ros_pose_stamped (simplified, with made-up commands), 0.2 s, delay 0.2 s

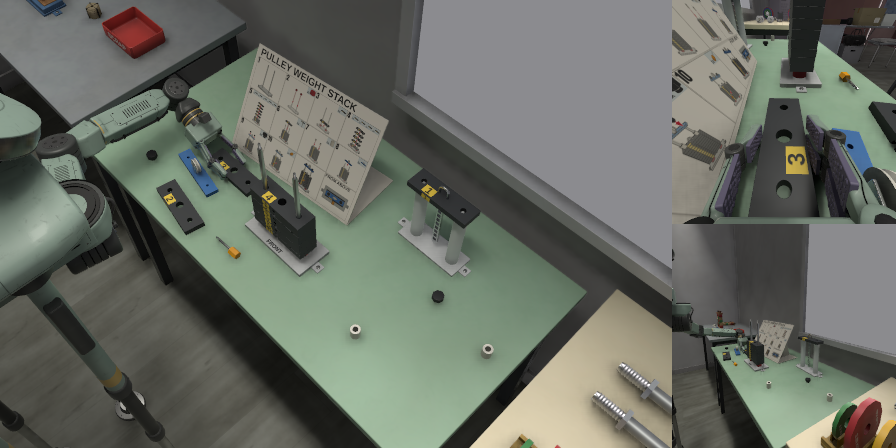R 670 165 27, 0 -91 -42, -100 0 1, 55. Base. Camera 86 -882 1418, 39 42 -82, 73 -69 -1
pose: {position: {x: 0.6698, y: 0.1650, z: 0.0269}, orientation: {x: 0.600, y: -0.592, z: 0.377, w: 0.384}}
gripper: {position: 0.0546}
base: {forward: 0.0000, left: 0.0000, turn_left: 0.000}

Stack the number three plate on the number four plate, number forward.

pose: {position: {x: 0.6698, y: 0.1636, z: 0.0308}, orientation: {x: 0.600, y: -0.594, z: 0.377, w: 0.381}}
gripper: {position: 0.0449}
